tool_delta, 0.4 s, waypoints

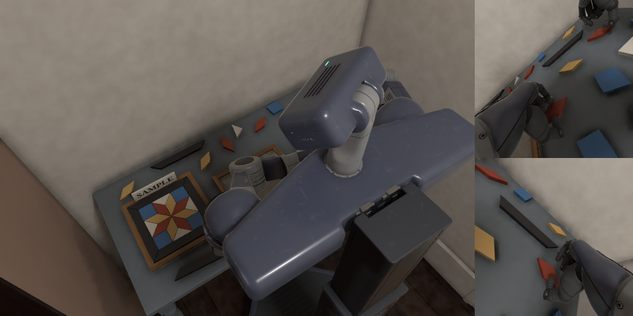R 334 1103 1033, 0 100 0, -62 0 78, 23, tips 16 20 107, 16 74 108, 6 43 74, -10 40 66, -21 39 60. L 207 1096 781, 0 100 0, 48 0 -88, 17, tips 17 -25 107, 17 -70 108, 6 -45 63, -10 -43 56, -22 -41 51. Base. Camera 1133, -6 81 59, 100 8 0

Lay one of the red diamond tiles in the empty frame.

R501500500500500500501t500500500i500500500m500500500r500500500l500500500 L349499490500504497485t500492497i501508497m500500500r500500500l501501501 B500500500
